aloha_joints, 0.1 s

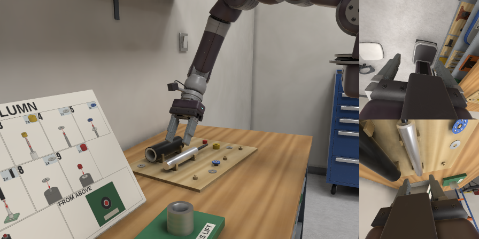R joints 103 62 15 78 56 44 39, 89 -645 95, 57 -8 -82, 15 99 1, 51. L joints -5 18 21 115 0 26 5, 382 157 232, 0 0 -100, 0 -100 0, 94. Torso joints 808. Base. Camera 879 -250 356, -88 -43 -22, -44 90 -2
[-0.094, 0.307, 0.373, 2.015, -0.001, 0.448, 0.094, 1.00, 1.791, 1.077, 0.257, 1.369, 0.969, 0.764, 0.678, 0.54, 0.808, 0.000, 0.000, 0.000]

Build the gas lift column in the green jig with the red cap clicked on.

[-0.094, 0.307, 0.372, 2.015, 0.000, 0.449, 0.095, 1.00, 1.793, 1.084, 0.258, 1.364, 0.969, 0.764, 0.675, 0.54, 0.808, 0.000, 0.000, 0.000]
